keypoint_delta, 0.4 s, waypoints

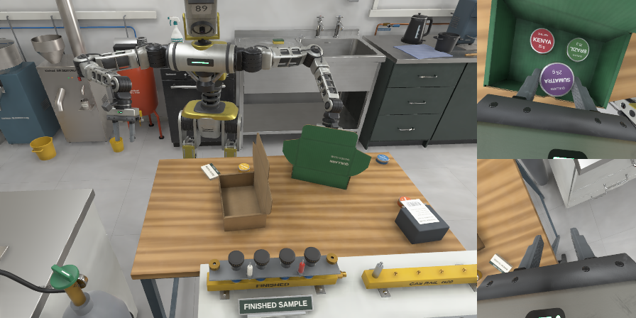R -447 649 984, -4 93 -35, -99 0 11, 50. L 392 785 1087, -11 94 -34, -95 0 31, 54. Base. Camera 883, 0 61 80, 100 -1 0

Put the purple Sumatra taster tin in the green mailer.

R500500500 L497564493505500498496500501 B500500500
